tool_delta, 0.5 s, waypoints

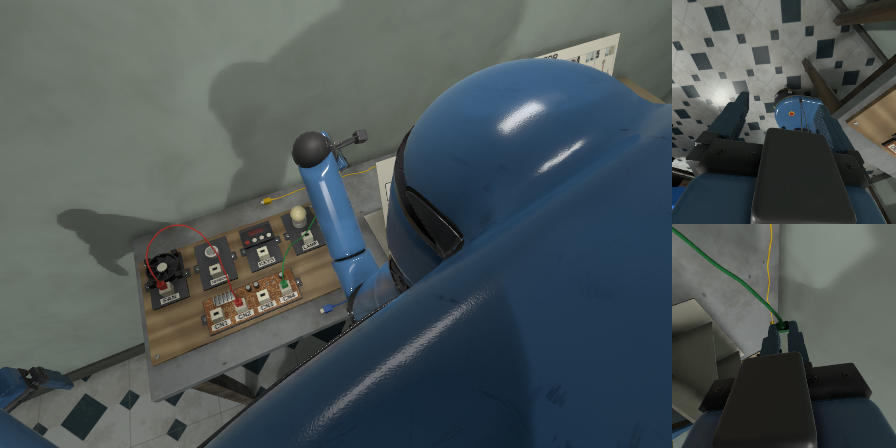R 6 624 604, 24 73 64, -55 -44 71, 15. L -566 707 43, 0 100 0, 66 0 75, 94. Base. Head -49 58. Camera 798, 0 84 54, 100 0 0

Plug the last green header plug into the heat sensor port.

R506524425495513540485 L500500500 B500500500
